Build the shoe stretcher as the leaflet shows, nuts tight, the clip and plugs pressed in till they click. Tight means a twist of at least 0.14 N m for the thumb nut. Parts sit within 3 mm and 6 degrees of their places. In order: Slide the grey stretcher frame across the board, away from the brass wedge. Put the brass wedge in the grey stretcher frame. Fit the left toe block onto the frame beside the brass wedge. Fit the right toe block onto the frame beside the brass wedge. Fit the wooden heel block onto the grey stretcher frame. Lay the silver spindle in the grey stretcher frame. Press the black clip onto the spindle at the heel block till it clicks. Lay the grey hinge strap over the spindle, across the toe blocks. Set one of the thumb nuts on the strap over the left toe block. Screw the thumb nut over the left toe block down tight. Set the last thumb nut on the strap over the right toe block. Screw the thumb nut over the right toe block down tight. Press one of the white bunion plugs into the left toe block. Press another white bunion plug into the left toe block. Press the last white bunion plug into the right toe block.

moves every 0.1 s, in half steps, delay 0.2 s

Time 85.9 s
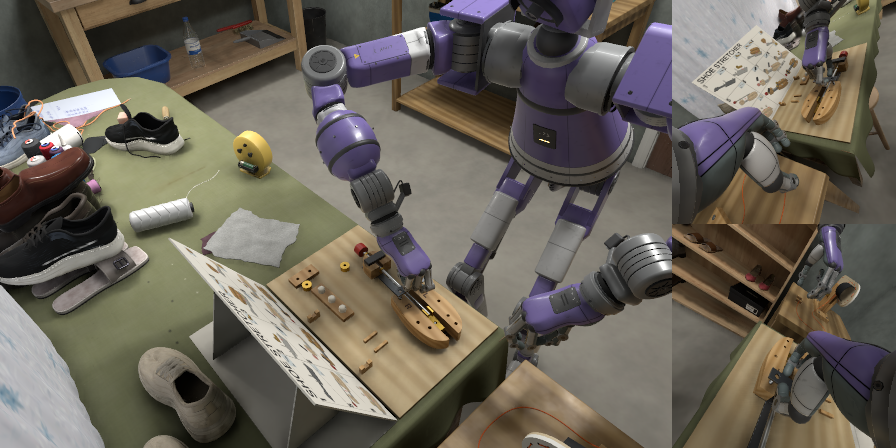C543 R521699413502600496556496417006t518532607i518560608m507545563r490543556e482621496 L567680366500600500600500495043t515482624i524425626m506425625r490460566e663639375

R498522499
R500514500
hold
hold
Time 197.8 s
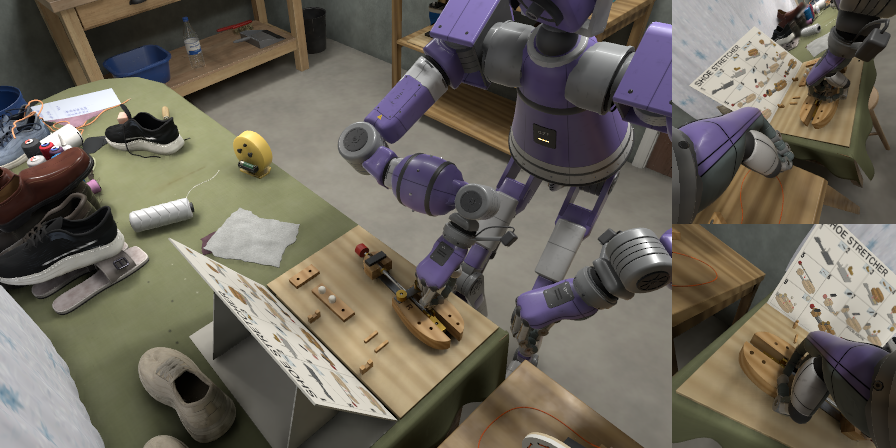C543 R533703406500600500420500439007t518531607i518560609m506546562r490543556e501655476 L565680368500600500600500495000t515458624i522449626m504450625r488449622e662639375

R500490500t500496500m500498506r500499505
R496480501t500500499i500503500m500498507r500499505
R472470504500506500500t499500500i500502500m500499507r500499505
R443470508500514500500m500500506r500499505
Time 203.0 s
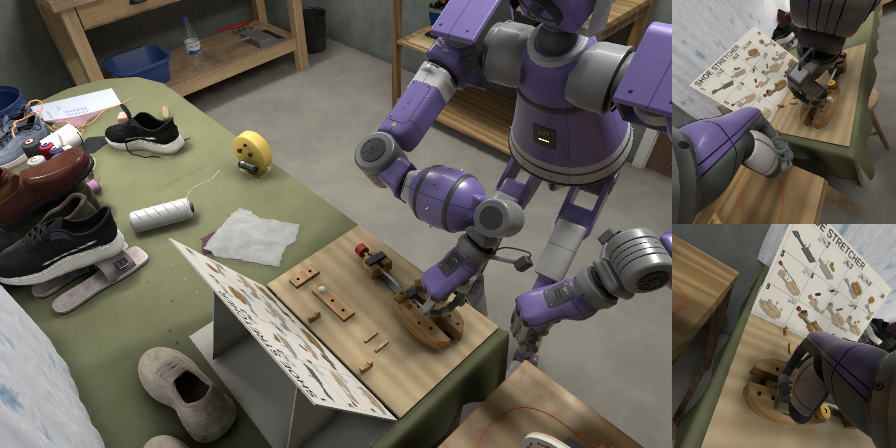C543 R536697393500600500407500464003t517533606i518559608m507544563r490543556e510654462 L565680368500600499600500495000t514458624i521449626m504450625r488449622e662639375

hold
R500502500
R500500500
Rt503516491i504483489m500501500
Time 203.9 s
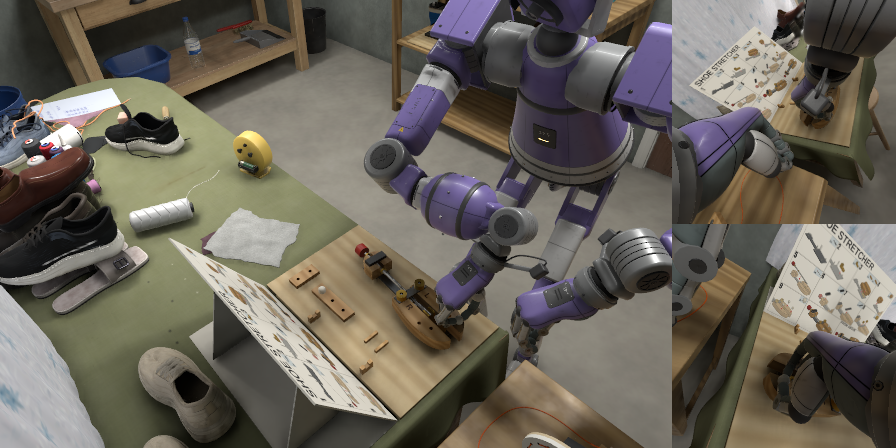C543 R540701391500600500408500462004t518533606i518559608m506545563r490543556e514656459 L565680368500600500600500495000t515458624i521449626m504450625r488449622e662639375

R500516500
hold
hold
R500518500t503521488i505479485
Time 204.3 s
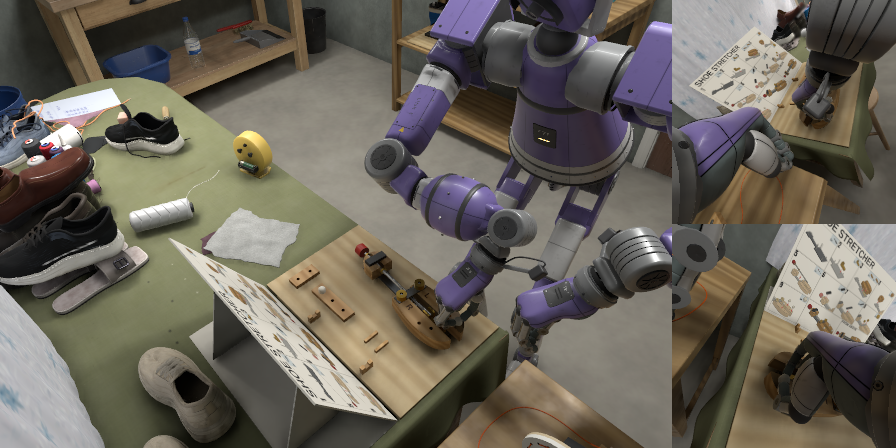C543 R540702392500600499408499462004t518533606i518559608m506545563r490543556e514656459 L565680368500600499600500495000t515458624i521449626m504450625r488449622e662639375

R500524500i505478484
R500526500t503522487i505478485
R500528500
hold
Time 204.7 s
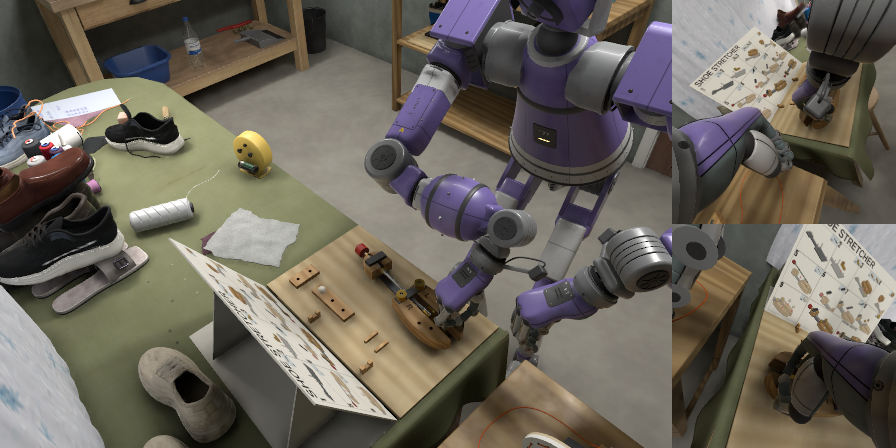C543 R540703391500600499408499462004t517533606i518559608m506545563r490543556e515657459 L565680368500600499600500495000t515458624i521449626m504450625r488449622e662639375

hold
R500510500
R500498500
R500498500
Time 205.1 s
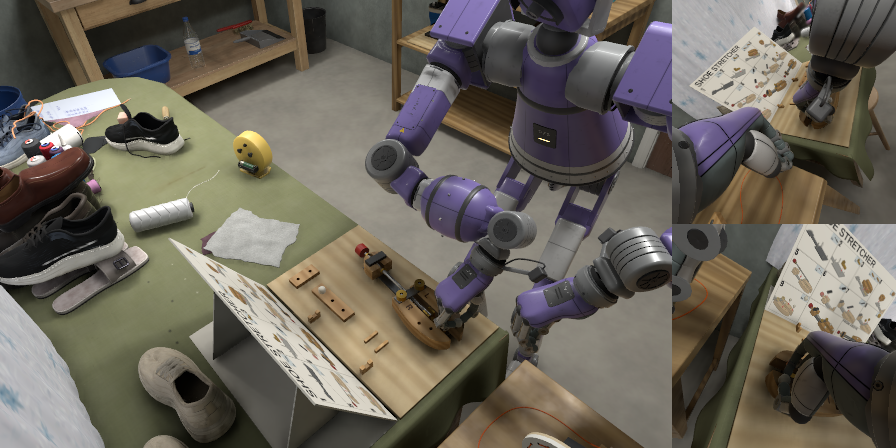C543 R540704391499600498408499462004t517533606i518559608m506545563r490543556e515657460 L565680368500600499600500495000t515458624i521449626m504450625r488449622e662639375

R500498500
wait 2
R500498500t503518490i504483489
R500496500t501506497i501494497
Rt500499500i500501500
Rt500498500
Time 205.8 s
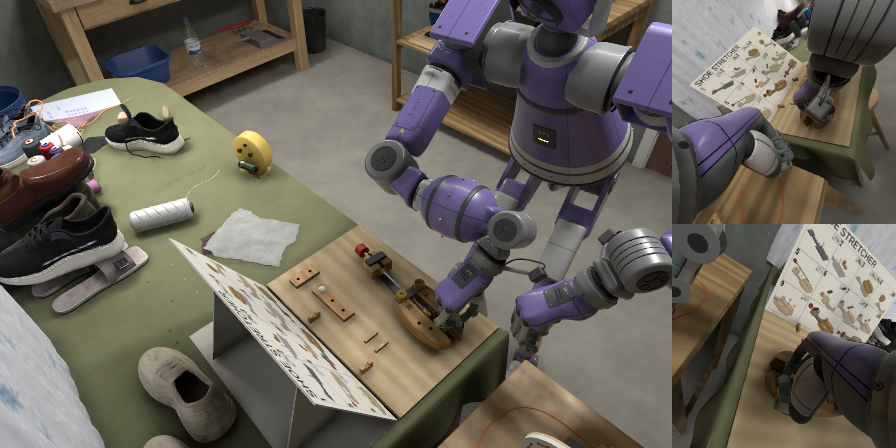C543 R540703391500600500408500462004t517533607i518559608m506545563r490543556e515657459 L565680368500600500600500495000t515458624i521449626m504450625r488449622e662639375

Rt500498500i500502500
R500498500t500497500i500502499
R500490500t500494501i499507499m500499502r500499502e495490496
R495480503t500498500i499503500m500499505r500499505
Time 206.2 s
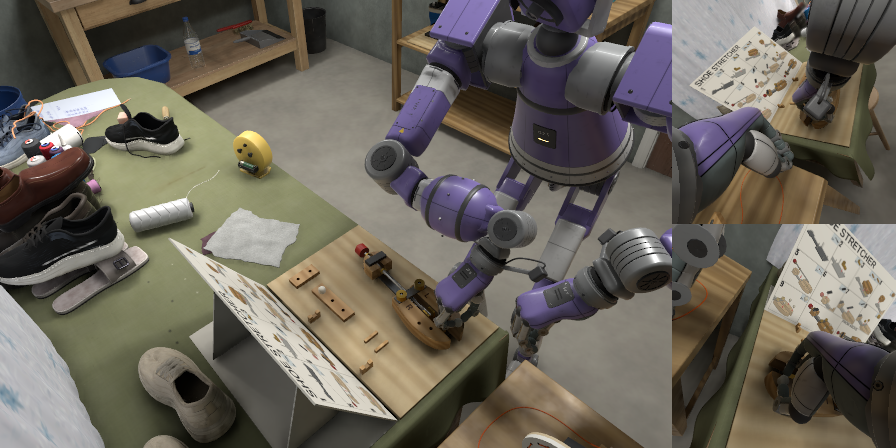C543 R540703391500600500408500462007t517531607i518561609m506545563r490543556e515657459 L565680368500600499600500495000t515458624i521449626m504450625r488449622e662639375

R471470514t500497499i499505500m500500506r500498506
R440470526500498500500t500499499m500500506r500498506
R414480537m500500505r500499505
R402492542m500499505e434480570
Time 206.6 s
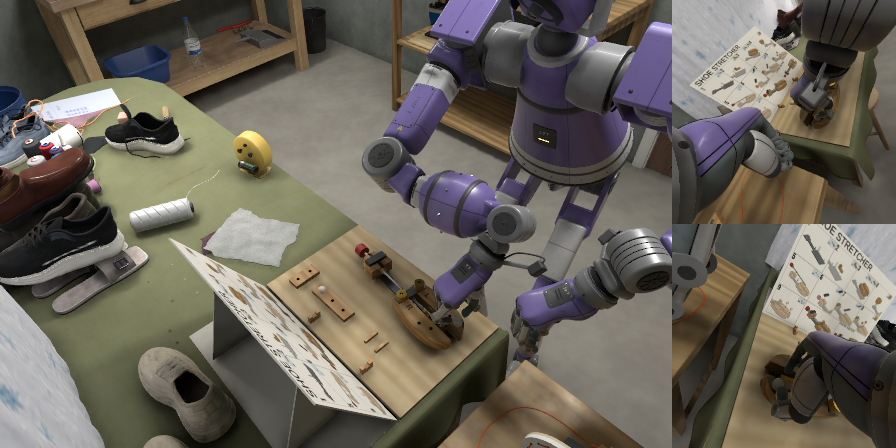C543 R538699392500600499408500462013t517527607i517565608m506544567r490541560e512655460 L565680368500600500600500495000t515458624i521449626m504450625r488449622e662639375

R398498543501498498500r500500502e436478575
R395500544e441476581
R397502545502498501500r500500501e452478580
R395500546e458476581
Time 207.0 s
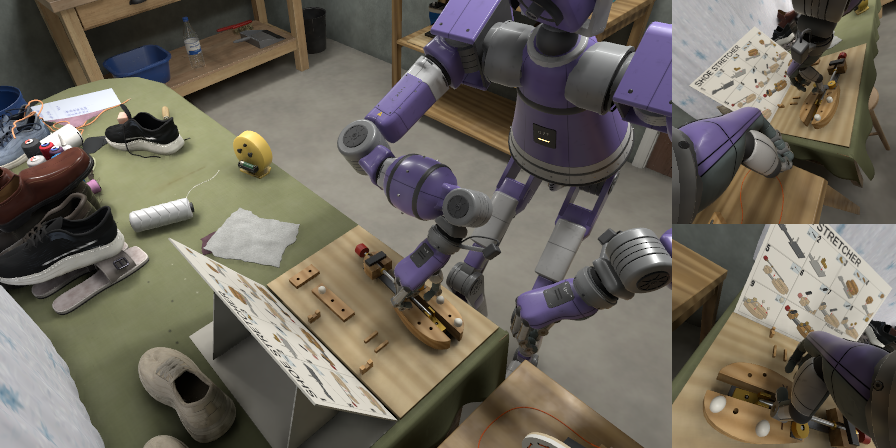C543 R519696401500600499408500460015t517526606i517568608m506544574r490540565e499651474 L565680368500600500600500495000t515458624i521449626m504450625r488449622e662639375

R397500547500498500500e464476581
R397500545e469474578 Lt500498499
R397500545500498500500
R402500542
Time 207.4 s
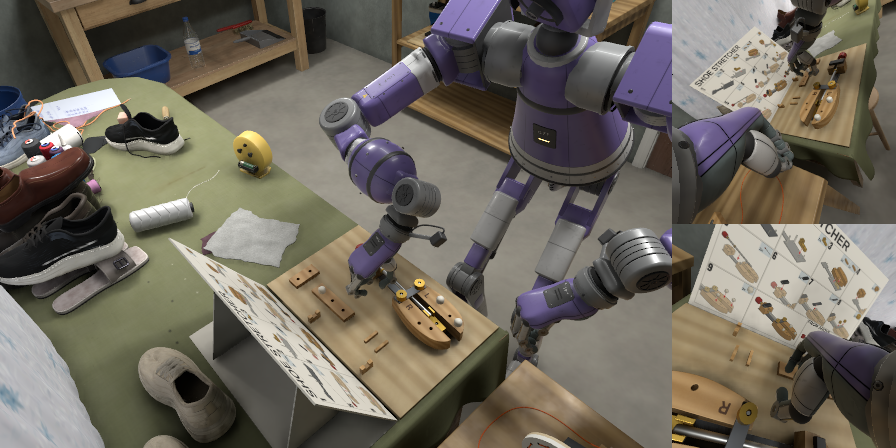C543 R498696410500600500409500459015t517526606i517568608m506544574r490540566e490646490 L565680368500600500600500495000t515458624i521449626m504450625r488449622e662639375

R412504539499498502500 Li500502499
R431510530 Lt501497499
R462510516
R486504506
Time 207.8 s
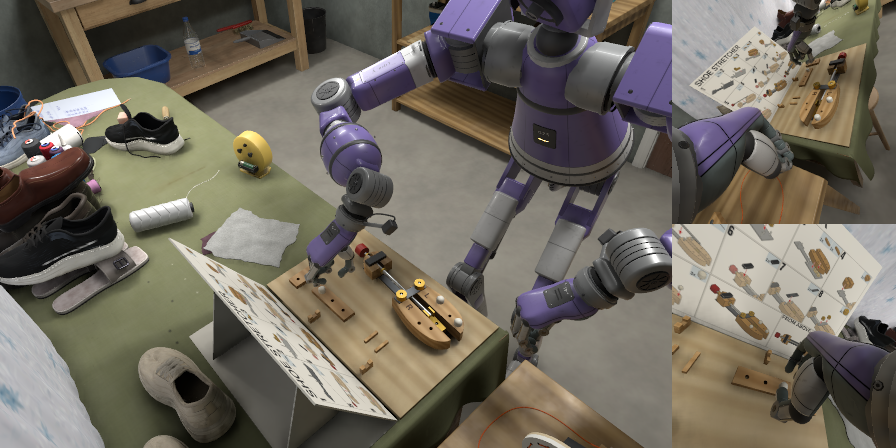C543 R477696419500600500409500458015t517526606i517568608m506544574r490540566e486642504 L565680368500600500600500495000t514459624i521449625m504450625r488449622e662639375

hold
hold
R502522499 Li499503499
R502542499e504512493
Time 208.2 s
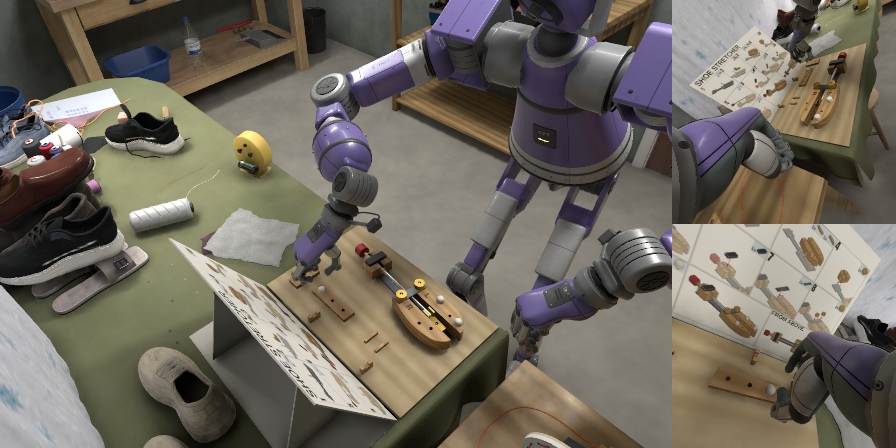C543 R472698421500600500409500458015t517526606i517568608m506544574r490540566e486641507 L565680368500600500600500495000t515458623i522449625m504450625r488449622e662639375

R502552499e506514493
R500546500500502500500t500503500i500497500
R502532501t501505500i501494500
R502516501
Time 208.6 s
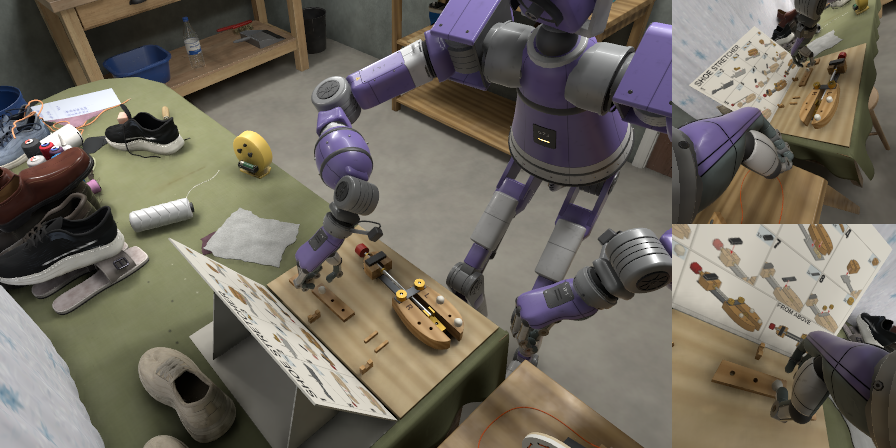C543 R473704421500600500409500458015t517526606i517568608m506544574r490540566e487643506 L565680368500600500600500495000t514458623i521449625m504450625r488449622e662639375

R500504500t500503500i501494500
Ri501494500
Rt500501500i501494500
Rt500498499i500499499
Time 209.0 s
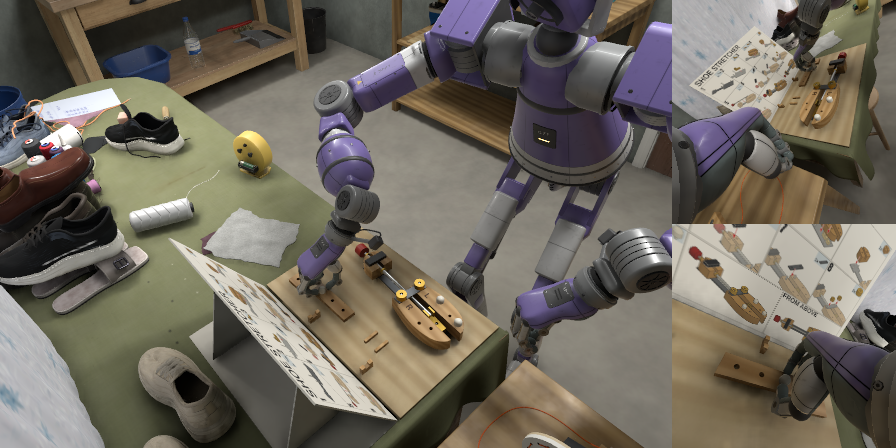C543 R473709421500600500409500458006t518531607i518561608m507544574r490540566e488645506 L565680368500600500600500495000t514458623i521449625m504450625r488449622e662639375

Rt501504497i501495496m500500499r500500499
Rt501511494i502490493m500500497r500500497
Rt501510496
Rt501510496i502488494m500500497r500500497
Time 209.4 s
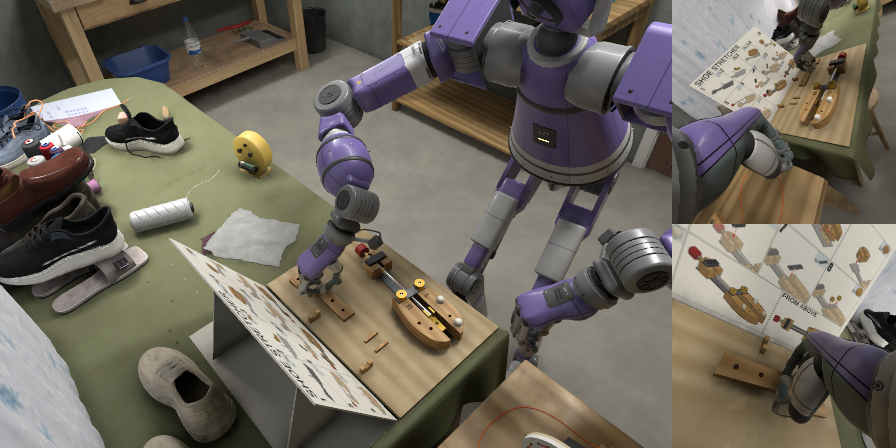C543 R473709421500600500409500459006t518530606i519559608m507544574r490540566e488645506 L565680368500600500600500495000t514458623i521449625m504450625r488449622e662639375

R500498500m500500497r500500497
R500488500i501487493m500500497
R503474497m500500497r500500497
R518454489t500510495i501486492m500500497r500501497
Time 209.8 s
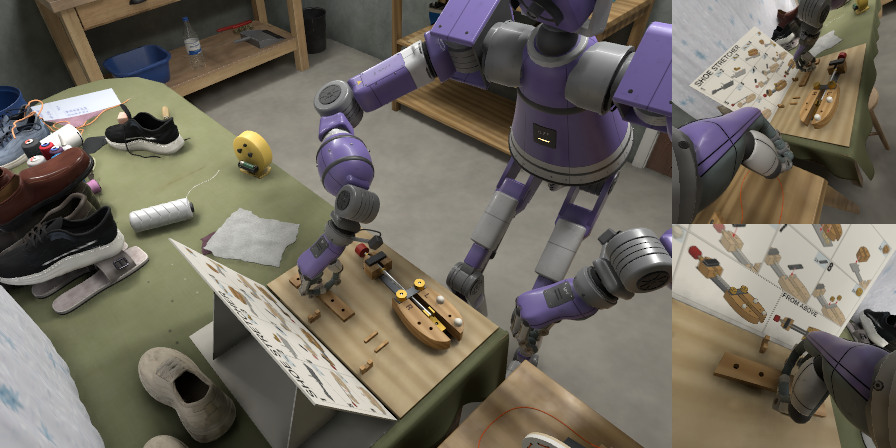C543 R473708421500600500409500459003t518533606i520559609m507544569r490540561e488645506 L565680368500600500600500495000t514458623i521449625m504450625r488449622e662639375

R538446478t500510495m500500497
R563462464t500511494i502486491m500500497r500501498
R582486453500502500500t502511494m500500497r500501498e512514437
R595496444t503512494i499485490m500501498e519518420
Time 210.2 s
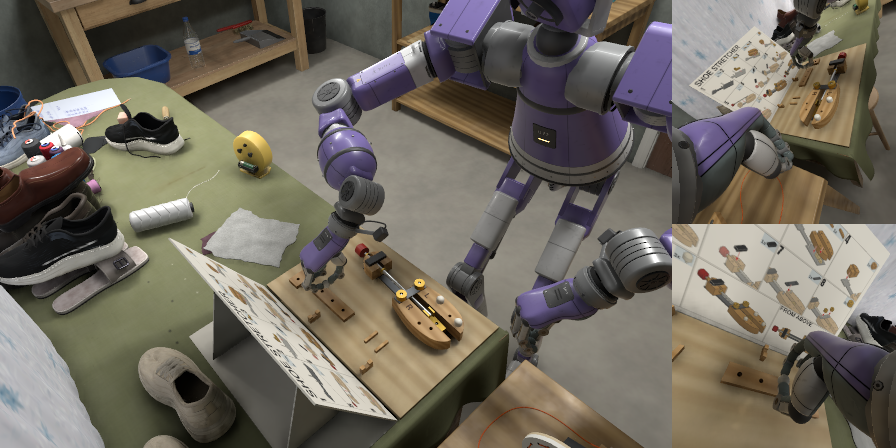C543 R476701419500600500409500458003t517533606i523558609m507544566r490541558e487643504 L565680368500600499600500495000t514458623i521449625m504450625r488449622e662639375

R598498443500504500500t503512493r500501499e527520416
R597500445t502513492i504484489m500501499r500501499e533522416
R597500445e541520416
R599500446502502499500e547520416
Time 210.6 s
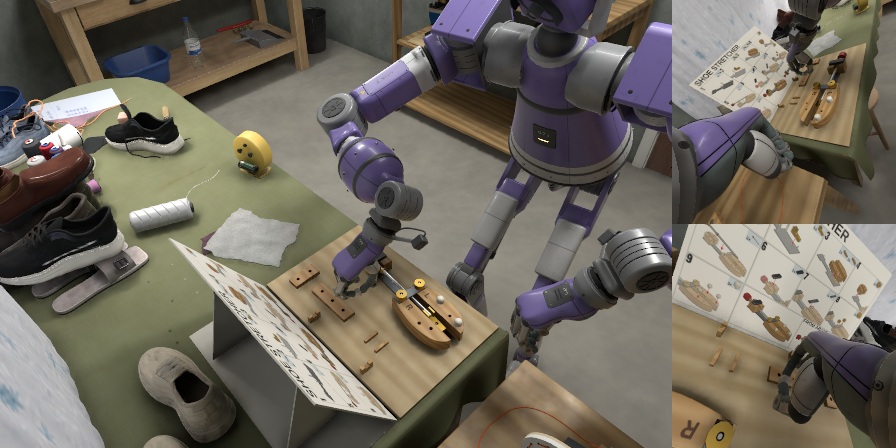C543 R497698407500600500408500460004t518533606i518559609m507545563r490542556e492648485 L565680368500600499600500495000t514458623i521449625m504450625r488449622e662639375

R592500448e551516419
R577508458500502500500e546516436
R555512468e536512456
R530512484 Li500502499
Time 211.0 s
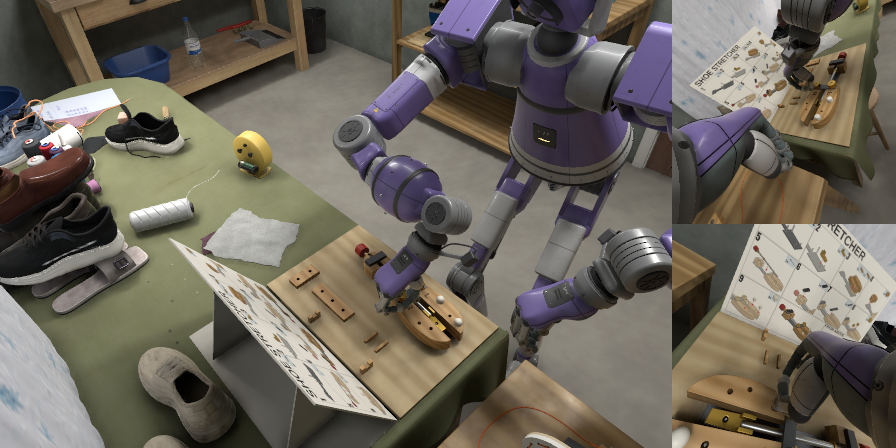C543 R514699397500600501408501461004t519533606i518559609m507545563r490543556e500651473 L565680368500600499600500495000t514458623i521449625m504450625r488449622e662639375

hold
R500500500
hold
Rt501515492i504483488
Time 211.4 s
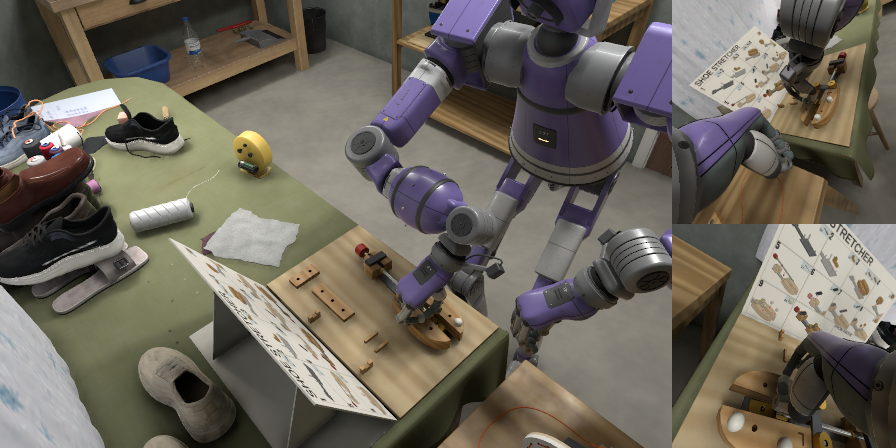C543 R522700393500600500407500462004t519533606i518559609m507545563r490543556e505652467 L565680368500600500600500495000t515458623i521449625m504450625r488449622e662639375

R498500499t501516491i504482487
R496504501
R496508501
R498512501
R500516500
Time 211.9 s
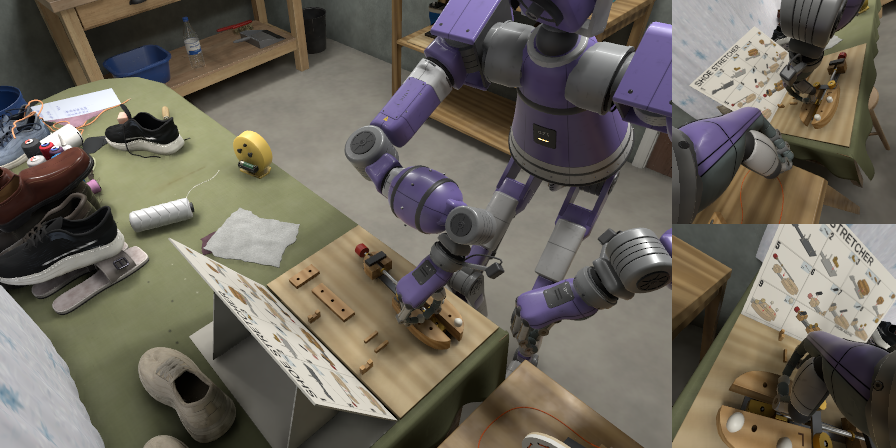C543 R522701393500600500408500462004t518533606i518559609m507545563r490543556e505652467 L565680368500600500600500495000t515458623i521448625m504450625r488449622e662639375

R500518500
R500518500
R500516500
hold
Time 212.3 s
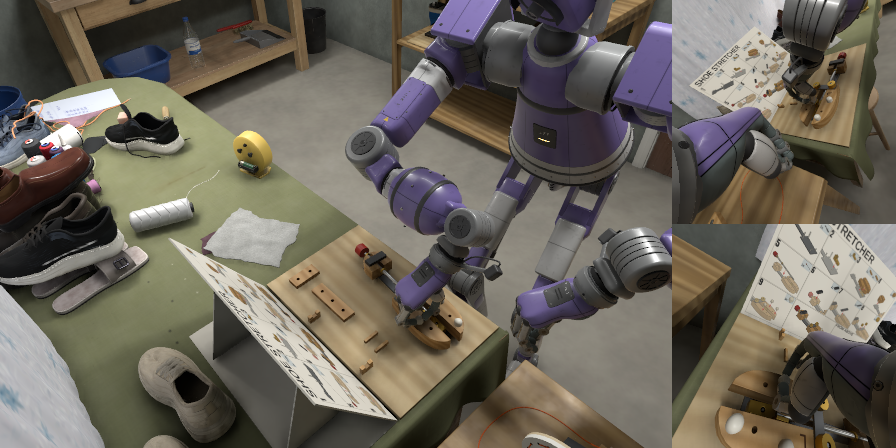C543 R521702393500600499408500462004t518533606i519559608m507545563r490543556e505653467 L565680368500600499600500495000t515458623i521448625m504450625r488449622e662639375

Li500503500
Rt502518490i504479485
R500520500t502520489i505477484
R500524500i505477483
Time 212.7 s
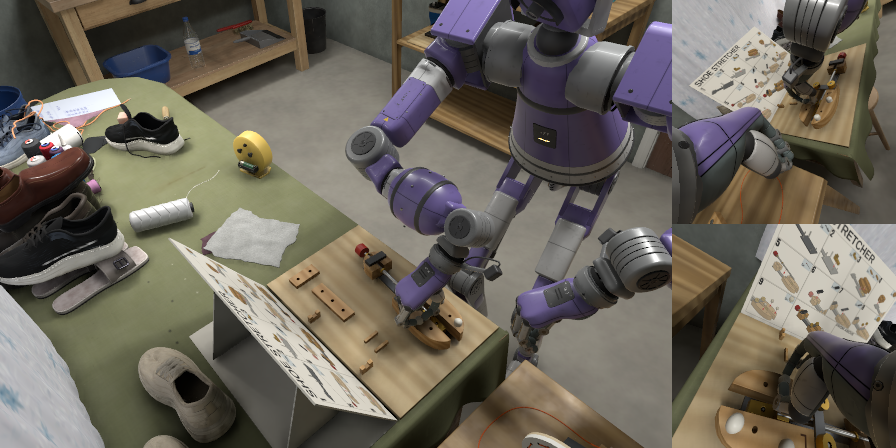C543 R521702393500600499408500462004t518533606i519559608m507545563r490543556e505653467 L565680368500600499600500495000t515458623i522448626m504450625r488449622e662639375

R500528500t503521487i505478484 Li499503499
R499530502t503521488
hold
hold
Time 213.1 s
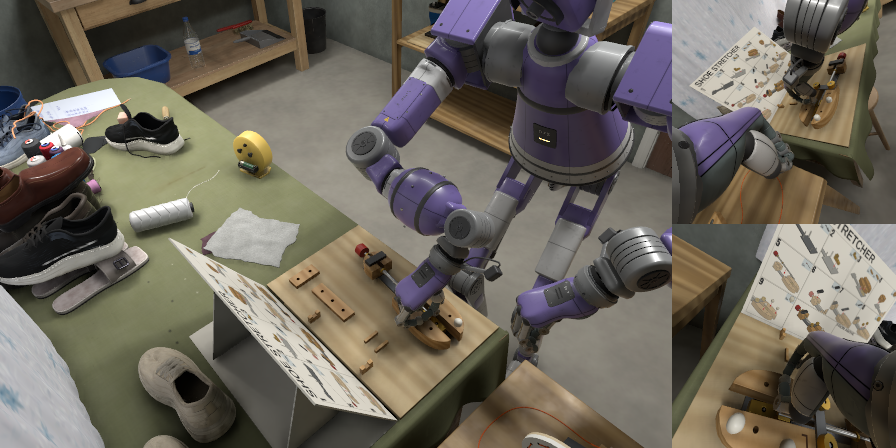C543 R521703393500600499408499462004t517533605i518559608m507545563r490543556e505654467 L565680368500600499600500495000t515459623i522449626m504450625r488449622e662639375

R499508502
R500498500
R500496500
hold
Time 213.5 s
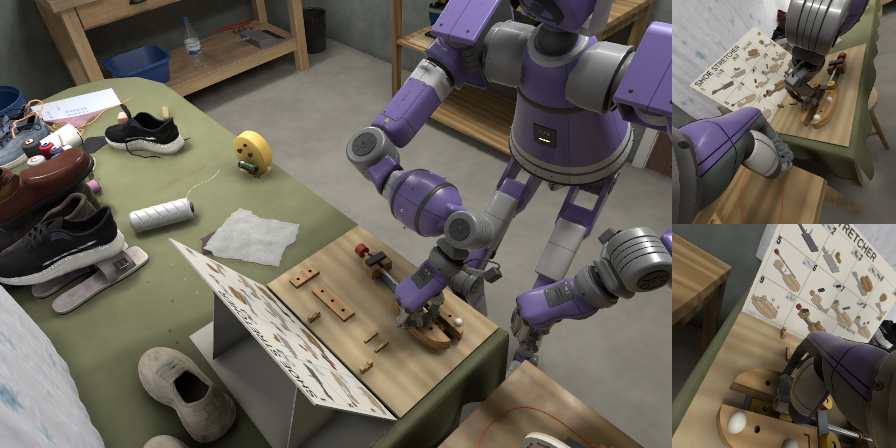C543 R521703393500600499408499462004t518533606i518559608m507545563r490543556e505654468 L565680368500600499600500495000t514459623i521449626m504450625r488449622e662639375

hold
R500496500t501512494i502488493 Lt501499500i500500499m500498500r499497500
R500494500t500500499i500499500 Lt500510501i501487502m500488501r499490501
Rt500499500i500501500 Lt500521501i501479501m500480502r500479501
Rt500498500i500502499 Lt500524500i500478500m500480500r500478500
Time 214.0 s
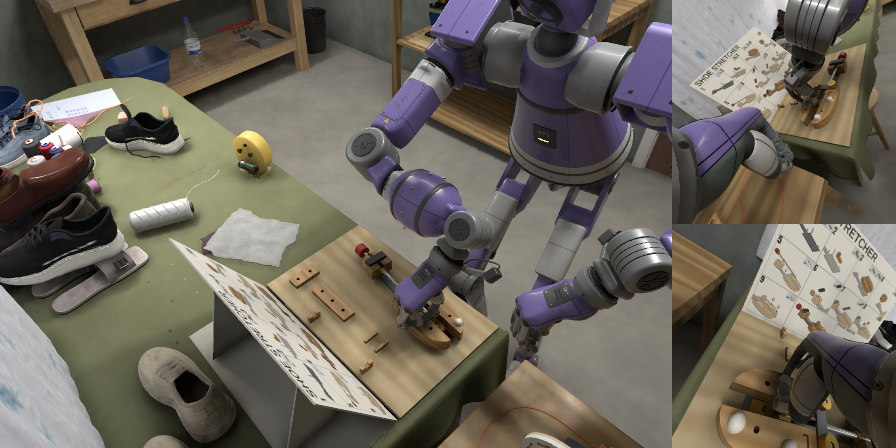C543 R521703393500600500408500462004t518533607i518559608m507545563r490543556e505654467 L565680368500600500600500495000t514459624i521449626m504450625r488449622e662639375

Rt500497500i500502499 Lt500516500i499484499m500484500
R499496502t500497501i500503500 Li499492499m500491499r500492499
R502474501t499495500i499506500m500499504r500499504
R502448501t500499500i500503500m500499506r500498506e490476491
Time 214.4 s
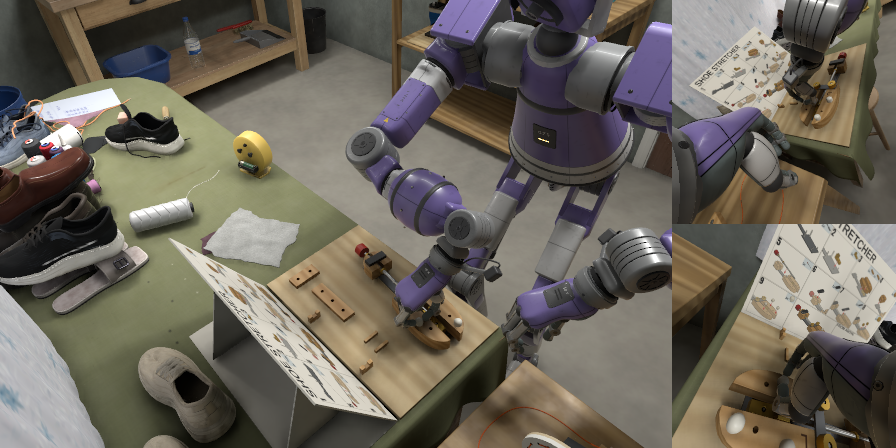C543 R521702393500600500408500462007t518531607i518561608m507545563r490543556e505654467 L565680368500600499600500495039t514481624i521426626m504428626r487426622e662639375

R510422509t499495500i499507499m500500506r500497507e486466490 Lm500499500
R519410522t499490501i499511499m500500506r500499505e484464489
R536416540t499488502i498513501m500500505r500500504e482456489
R549428552t499491501m500499504e478432483
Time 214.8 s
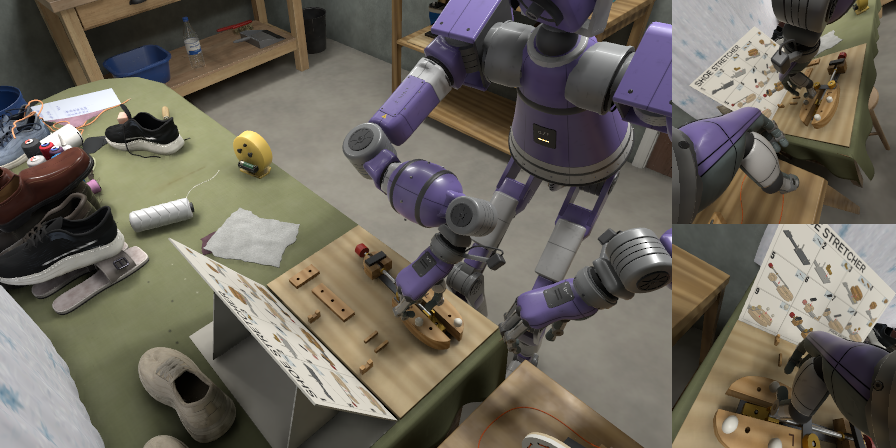C543 R522693394500600500408500462013t517527607i518566608m507544568r490541561e503650466 L565680368500600500600500495045t514484624i521423626m504423625r487423622e662639375

R548446549m500500503r500500502e476416481
R538462542e483418480
R522480525e491448487
R507492510
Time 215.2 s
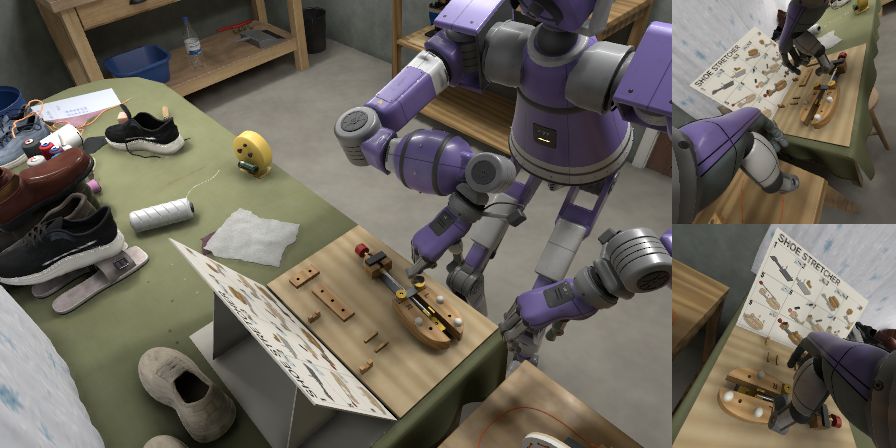C543 R531678402500600499408499462031t516515608i516579609m507543574r490540565e499637463 L565680368500600499600500495046t514484624i521423626m504423625r487423622e662639375

hold
hold
hold
hold
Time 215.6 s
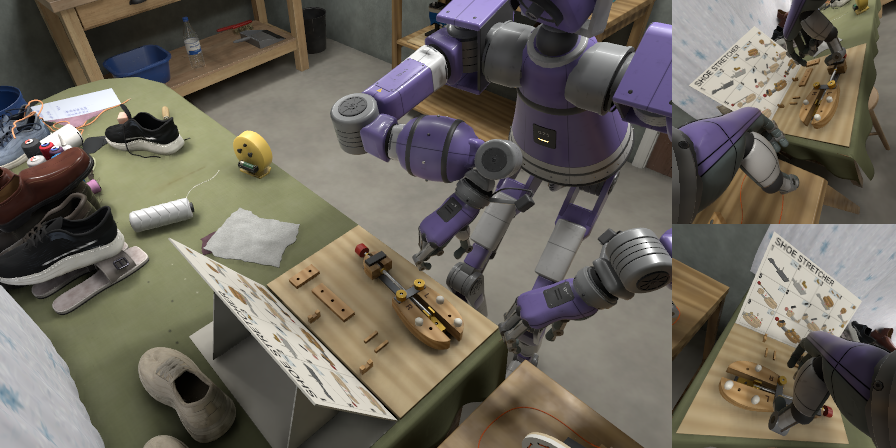C543 R533675406500600500408500462032t516514608i516579609m507544574r490540566e498631462 L565680368500600500600500495046t514484624i521423626m504423625r487423622e662639375

hold
hold
hold
hold
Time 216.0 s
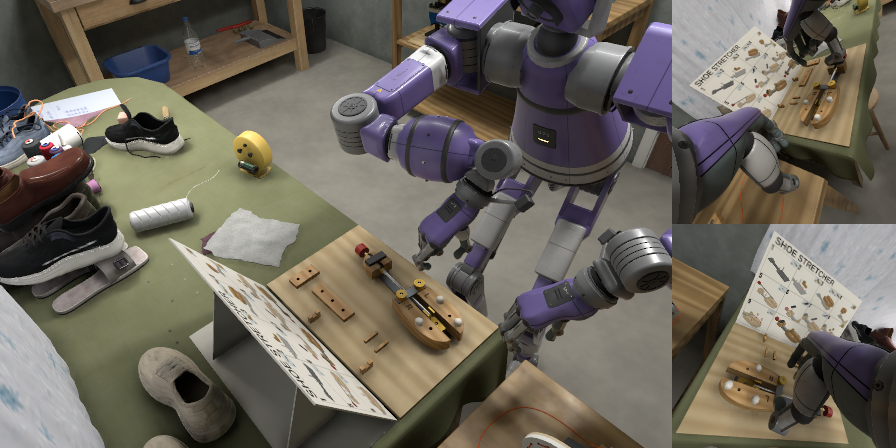C543 R533675406500600500408500462032t516514608i516579609m507544574r490540566e498631462 L565680368500600500600500495046t514484624i521423626m504423625r487423622e662639375

hold
hold
hold
hold
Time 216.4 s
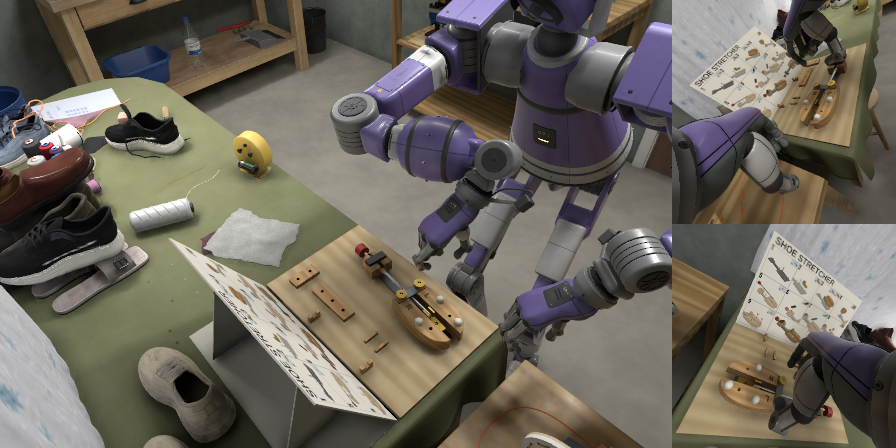C543 R533675406500600500408500462032t516514608i516579609m507544574r490540566e498631462 L565680368500600500600500495046t514484624i521423626m504423625r487423622e662639375

done
